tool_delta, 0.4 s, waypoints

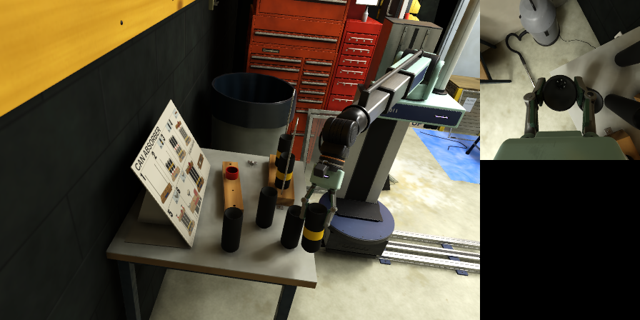R 248 564 624, -19 84 -50, -87 10 49, 50. Camera 731, 5 54 84, 100 -9 0

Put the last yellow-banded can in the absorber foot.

R448507420503504513490
